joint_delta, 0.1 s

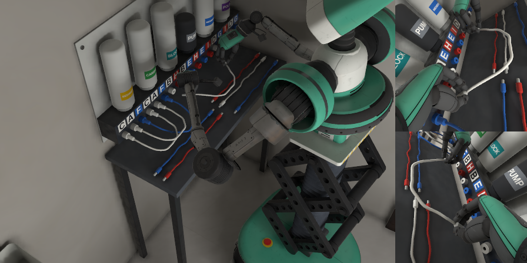R joints 30 13 -14 99 48 -83 -42, 527 -76 132, 14 9 -99, 42 90 14, 6, tips 15 35 125, 25 55 126, 7 57 126, -10 42 56, -22 42 51. L joints 29 49 -29 114 61 -60 -13, 493 158 135, 15 -5 -99, -65 75 -14, 6, tips 15 -36 124, 23 -57 126, 6 -58 125, -10 -43 56, -22 -42 50. Torso joints 294. Base. Camera -391 1025 1241, 48 -49 -73, -73 -68 -3

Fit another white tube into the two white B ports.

R570489413440584511450494t502523491i497489496m499487494r500500501l501500501 L509532528455673488299494t503479492i498511496m499511495r500500500l501501501 B500500500
